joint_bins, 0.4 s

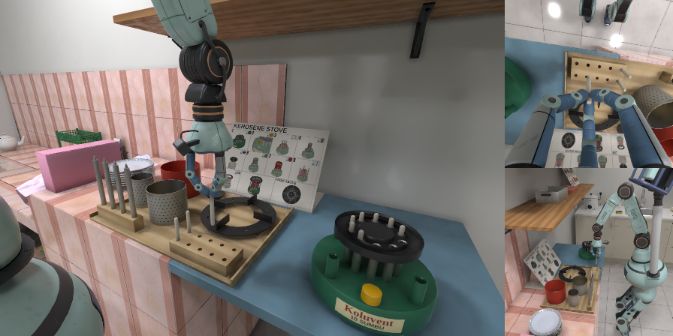R joints 11 12 134 5 27 -82, 324 -62 198, 1 1 -100, 38 92 1, 4, tips 0 -10 146, 8 6 146, -8 5 146. Torso joints 288. Base. Camera -50 -365 406, 83 45 -32, 48 -88 1

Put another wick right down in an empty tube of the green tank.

173 133 99 135 154 78 0 128 128 128 128 128 128 128 128 128 128 128 128 128
